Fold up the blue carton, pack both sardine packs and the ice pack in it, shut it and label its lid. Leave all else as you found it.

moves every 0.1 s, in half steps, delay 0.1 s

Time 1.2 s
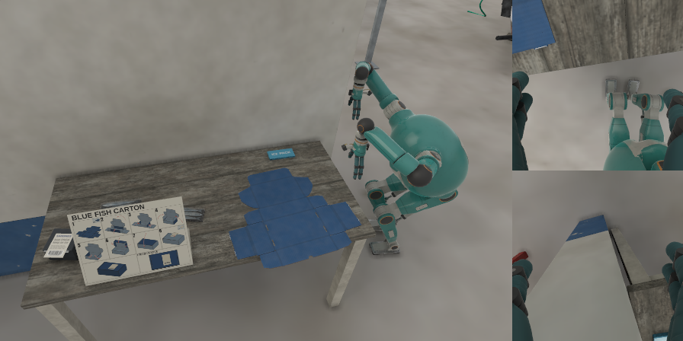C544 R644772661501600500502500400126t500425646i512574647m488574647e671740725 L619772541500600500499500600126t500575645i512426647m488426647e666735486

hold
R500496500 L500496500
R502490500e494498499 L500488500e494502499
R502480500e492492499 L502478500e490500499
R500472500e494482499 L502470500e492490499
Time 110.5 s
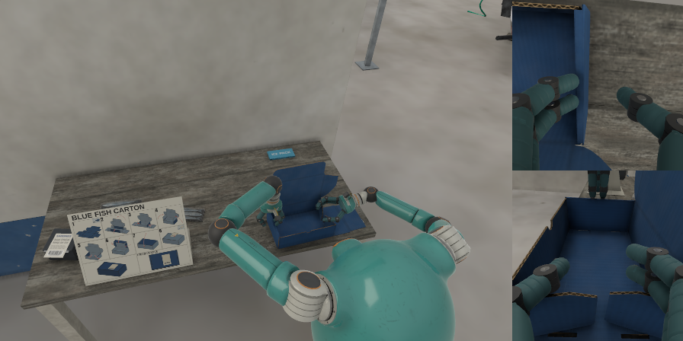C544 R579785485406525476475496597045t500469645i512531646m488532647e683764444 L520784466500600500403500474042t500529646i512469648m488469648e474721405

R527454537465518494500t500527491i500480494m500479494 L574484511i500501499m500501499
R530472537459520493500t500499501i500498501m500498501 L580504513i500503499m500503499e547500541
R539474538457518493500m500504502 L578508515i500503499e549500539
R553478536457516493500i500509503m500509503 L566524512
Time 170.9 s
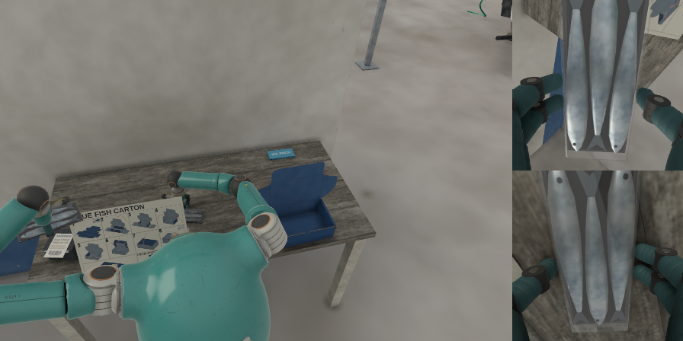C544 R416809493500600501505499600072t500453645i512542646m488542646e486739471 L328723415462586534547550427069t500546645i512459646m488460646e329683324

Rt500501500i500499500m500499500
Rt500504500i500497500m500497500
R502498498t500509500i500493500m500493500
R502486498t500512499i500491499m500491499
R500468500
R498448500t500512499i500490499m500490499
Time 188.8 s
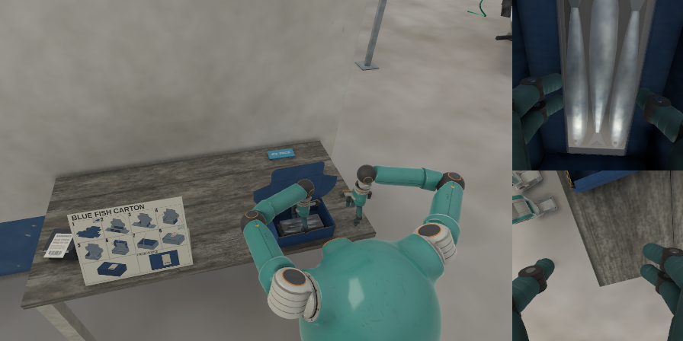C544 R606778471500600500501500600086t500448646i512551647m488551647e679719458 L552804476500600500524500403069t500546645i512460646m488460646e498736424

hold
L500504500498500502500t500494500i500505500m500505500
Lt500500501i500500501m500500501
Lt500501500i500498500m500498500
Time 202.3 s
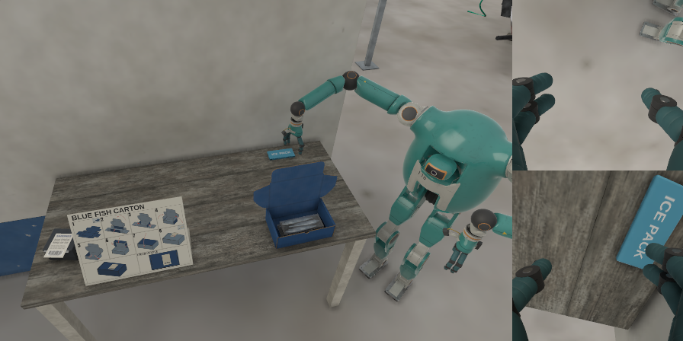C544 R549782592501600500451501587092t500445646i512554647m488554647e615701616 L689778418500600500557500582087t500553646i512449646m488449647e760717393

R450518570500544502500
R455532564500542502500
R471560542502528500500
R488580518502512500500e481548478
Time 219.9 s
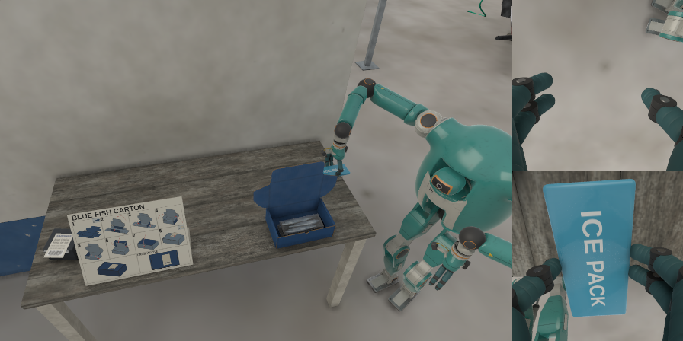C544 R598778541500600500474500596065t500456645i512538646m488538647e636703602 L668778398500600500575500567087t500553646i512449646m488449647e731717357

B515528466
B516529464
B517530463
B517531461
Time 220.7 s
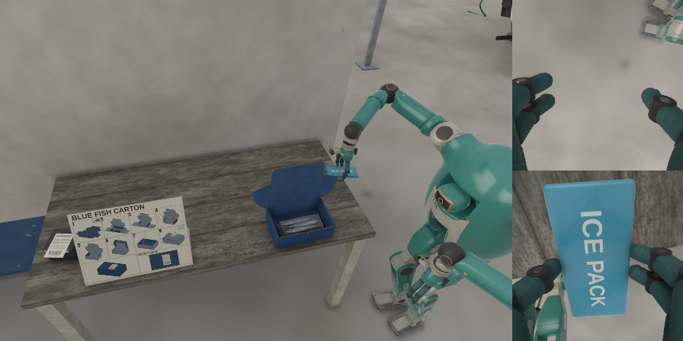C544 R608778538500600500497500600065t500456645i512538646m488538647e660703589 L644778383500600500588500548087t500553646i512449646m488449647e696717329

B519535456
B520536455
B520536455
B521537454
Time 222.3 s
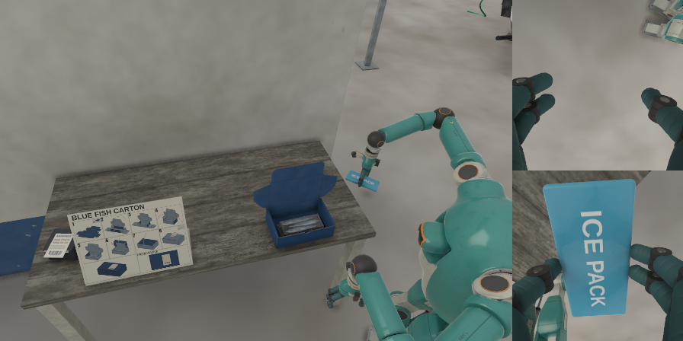C544 R630778523500600500554500584065t500456645i512538646m488538647e701703537 L572778374500600500599500490087t500553646i512449646m488449647e588717300

B522540451
B522540451
B522539452
B522538453
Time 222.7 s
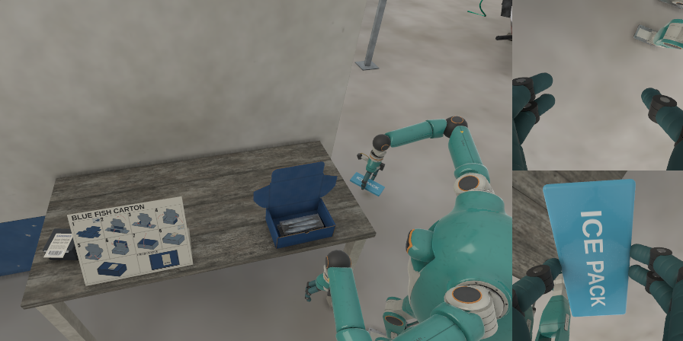C544 R634778517500600500564500577065t500456645i512538646m488538647e706703521 L556778378500600500597500477087t500553646i512449646m488449647e559717303

B521538453
B521538453
B521538454
B520537455
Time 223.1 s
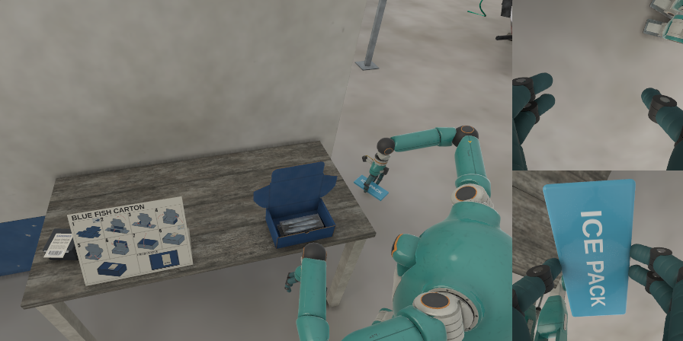C544 R637778512500600500575500567065t500456645i512538646m488538647e708703504 L540778384500600500593500463087t500553646i512449646m488449647e532717310

B520536455
B519535456
B519534458
B519533459
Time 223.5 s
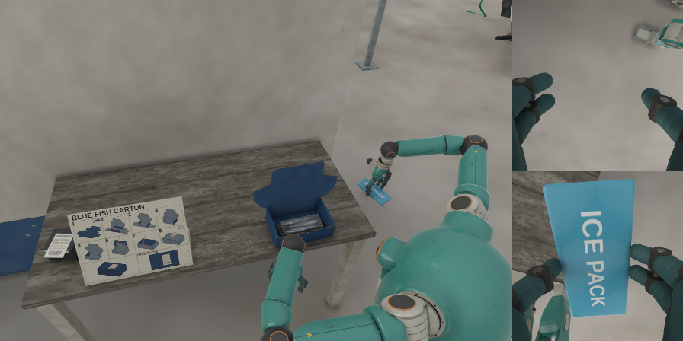C544 R639778505500600500584500555065t500456645i512538646m488538647e709703489 L524778394500600500586500450087t500553646i512449646m488449647e508717320

B518533460
B517532460
B517531461
B516530463
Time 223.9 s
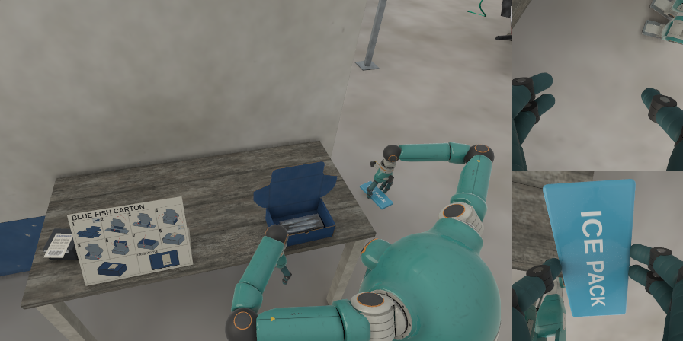C544 R640778500500600500589500545065t500456645i512538646m488538647e707703475 L514778402500600500580500441087t500553646i512449646m488449647e487717332

B515529465
B515528466
B514526468
B514525469
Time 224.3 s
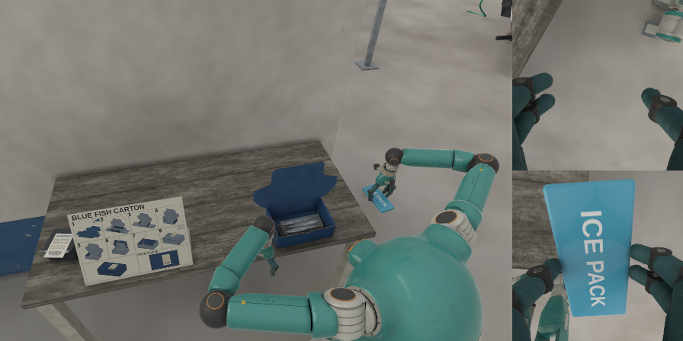C544 R640778495500600500593500536065t500456645i512538646m488538647e705703463 L505778410500600500574500433087t500553646i512449646m488449647e471717344

B513524470
B512523472
B511522474
B511520475
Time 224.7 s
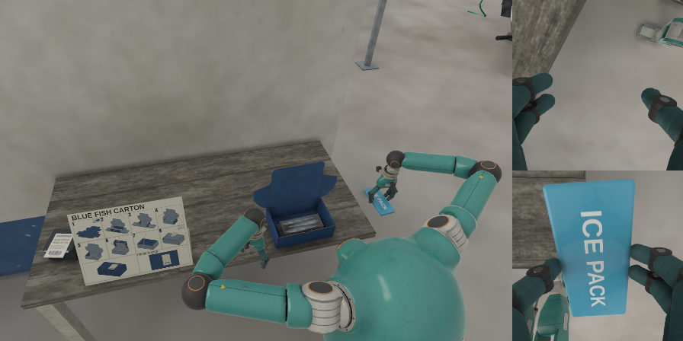C544 R640778491500600500596500527065t500456645i512538646m488538647e702703454 L497778419500600500567500426087t500553646i512449646m488449647e458717355

B510519477
B509517479
B508516481
B508515482
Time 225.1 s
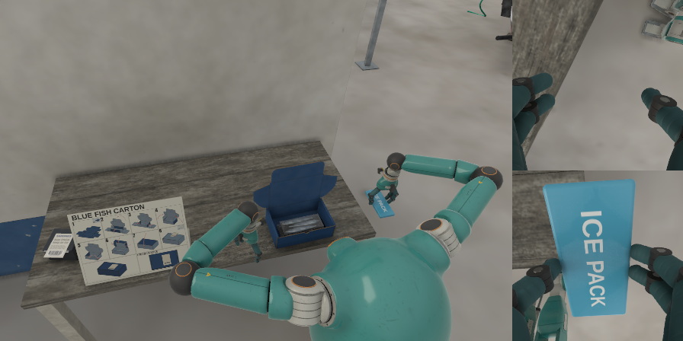C544 R639778489500600500598500521065t500456645i512538646m488538647e699703447 L493778425500600500563500422087t500553646i512449646m488449647e449717364

B507513484
B506511486
B505510488
B504509489
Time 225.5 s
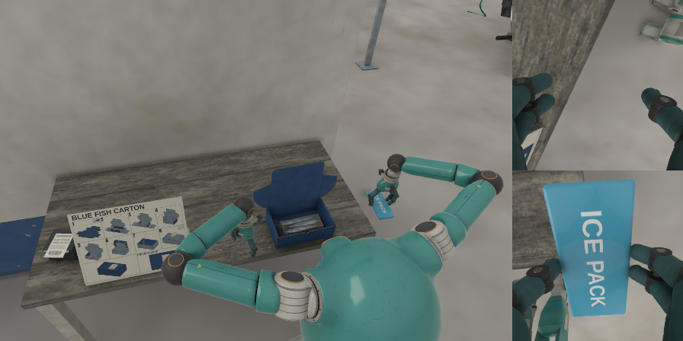C544 R639778486500600500599500517065t500456645i512538646m488538647e696703442 L490778430500600500559500419087t500553646i512449646m488449647e444717371

B503507492
B503505494
B502503496
B501502497
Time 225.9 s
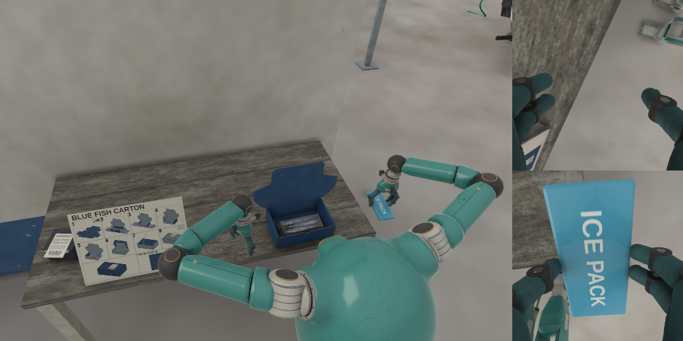C544 R639778486500600500599500515065t500456645i512538646m488538647e695703440 L489778432500600500558500418087t500553646i512449646m488449647e441717374

hold
hold
hold
hold
R461500496500478500500
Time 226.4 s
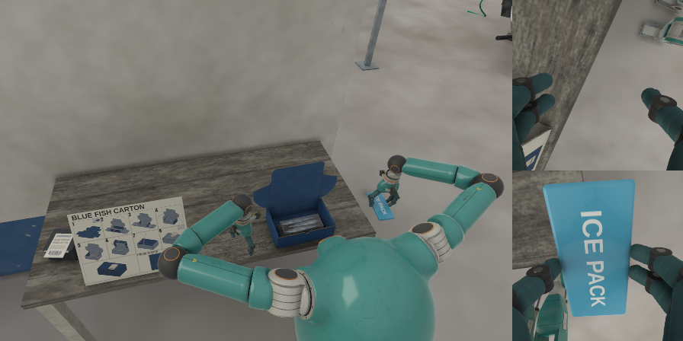C544 R639778485500600500599500515065t500456645i512538646m488538647e695703440 L489778432500600500557500418087t500553646i512449646m488449647e441717374

R420500491500458500500
R404500491500450500500
R404498491500450500500
R404498489500448500500
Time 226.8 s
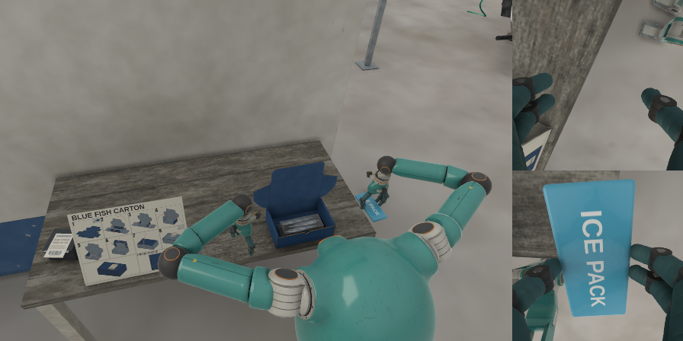C544 R623778484500600500590500543065t500456645i512538646m488538647e687711451 L489778432500600500557500418087t500553646i512449646m488449647e441717374

R406500489500450500500
R406500491500450500500
R408500491500450500500e427520547
R408500491500450500500
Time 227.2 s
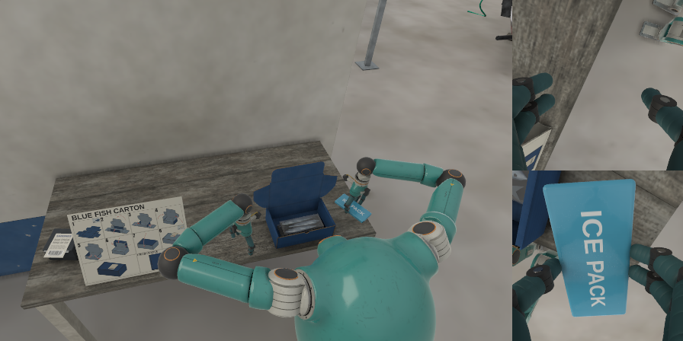C544 R600778481500600500564500577065t500456645i512538646m488538647e672717462 L489778432500600500557500418087t500553646i512449646m488449647e441717374

R408500489500450500500
R406500489500450500500
R406500491500450500500
R406500489500450500500
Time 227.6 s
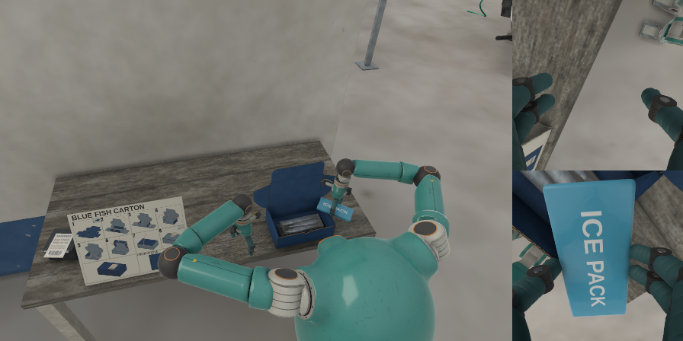C544 R582778480500600500535500594065t500456645i512538646m488538647e653721469 L489778432500600500557500418087t500553646i512449646m488449647e441717374

R408500489500450502500
R410500490500450502500
R410502490500452500500
R414512490500454500500
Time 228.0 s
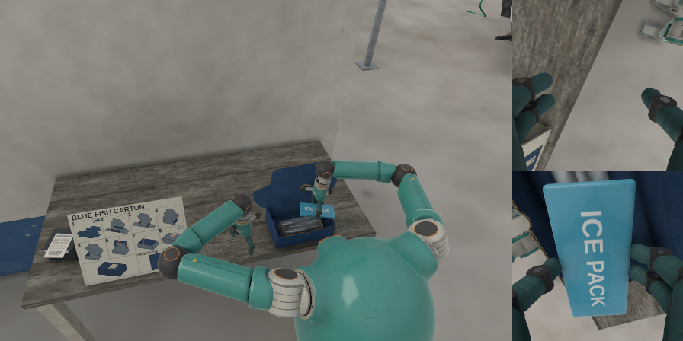C544 R562779477500600500497500600065t500456645i512538646m488538647e634723472 L489778432500600500557500418087t500553646i512449646m488449647e441717374

R424520491500460500500e425504499
R455514493500476500500
hold
R500500502
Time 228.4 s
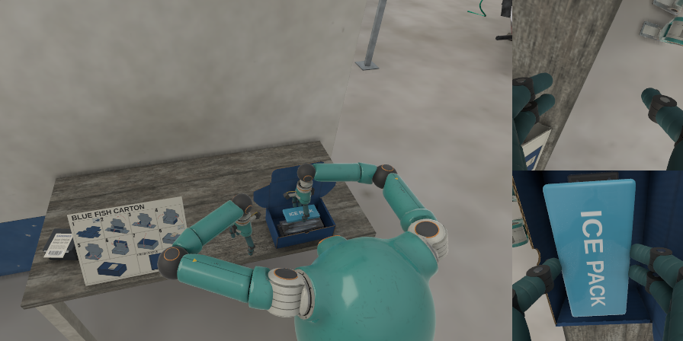C544 R549782476500600500474500596065t500456645i512538646m488538647e623723472 L489778432500600500557500418087t500553646i512449646m488449647e441717374

R502500502500500502500
hold
hold
R502526504
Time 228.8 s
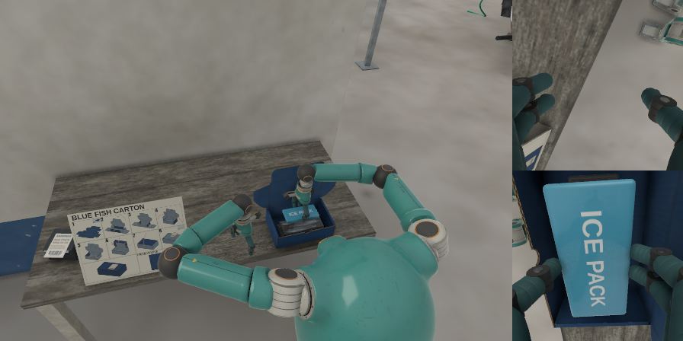C544 R549782476500600500473500596065t500456645i512538646m488538647e624724472 L489778432500600500557500418087t500553646i512449646m488449647e441717374

R507556507
R507570505
R502564502
R498544500
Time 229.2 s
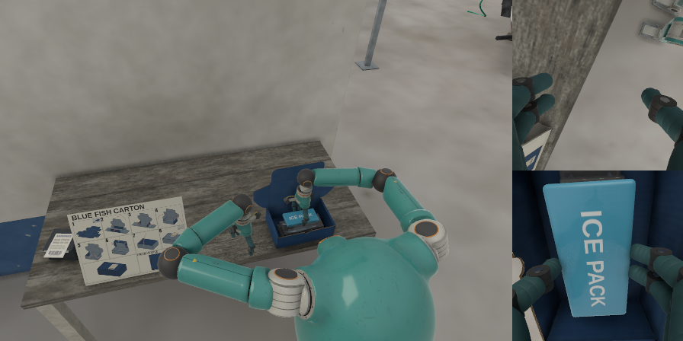C544 R550793477500600500474500596065t500456645i512538646m488538647e624731471 L489778432500600500557500418087t500553646i512449646m488449647e441717374

R500526500
R500516500
R500516500
R500508500
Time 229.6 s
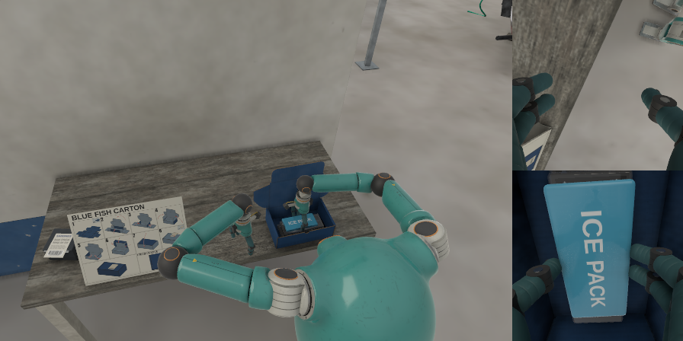C544 R550799477500600500474500596065t500456645i512538647m488538647e624733470 L489778432500600500557500418087t500553646i512449646m488449647e441717374

hold
hold
hold
Rt500509499i500493499m500493499 Lt500502500i500497500m500497500
R500504500t500503500i500498500m500498500 Lt500506500i500494500m500494500
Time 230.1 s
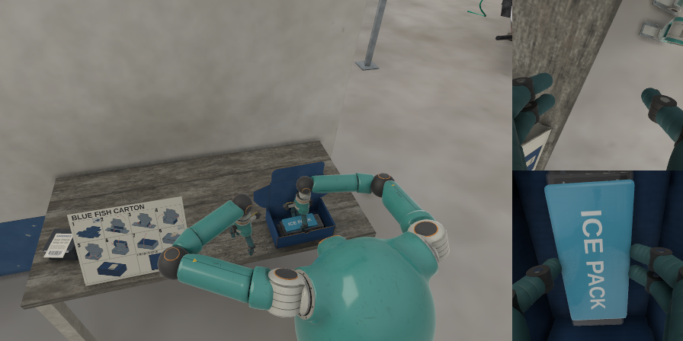C544 R550800477499600500474500596065t500456645i512538646m488538646e624733470 L489778432500600500557500418088t500553646i512448646m488448647e441717374

Rt500499500i500501500m500501500 Li500494500m500494500
Rt500498500i500502500m500502500
Rt500497500i500504500m500503500
Rt500496500i500504500m500504500
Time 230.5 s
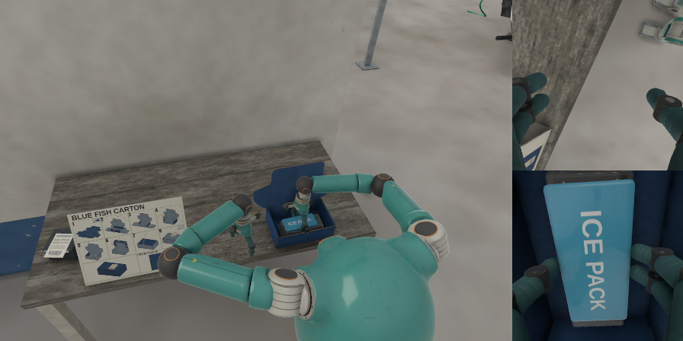C544 R550800477500600500474500596070t500453645i512540647m488540646e624734470 L489778432500600500557500418098t500558646i512443646m488443647e441717374

Rt500491500i500511500m500512500
Rt500495500i500510500m500510500
hold
Rm500503500
